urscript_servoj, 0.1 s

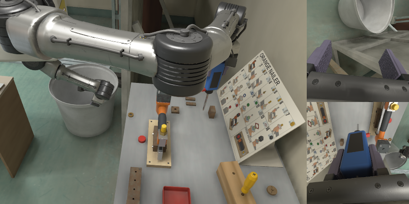R joints 96 36 -99 94 94 -84 -37, 563 -172 436, 1 0 -100, -100 -8 -1, 42. L joints -23 -4 -14 91 -44 -97 2, 161 236 -11, -25 65 -72, 38 75 54, 94. Torso joints 535. Base. Camera 236 -800 891, 16 72 -67, 99 -14 8
servoj([1.6708, 0.6243, -1.7288, 1.6376, 1.6384, -1.4607, -0.6437]) # right
rq_move(141) # right
servoj([-0.4046, -0.0654, -0.2384, 1.5875, -0.7658, -1.6907, 0.0276]) # left
rq_move(0) # left
set_torso([0.535])
set_base([0.000, 0.000, 0.0000])

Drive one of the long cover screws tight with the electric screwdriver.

servoj([1.6996, 0.5727, -1.7222, 1.7242, 1.6599, -1.4685, -0.5193]) # right
rq_move(168) # right
set_base([0.000, 0.000, 0.0005])
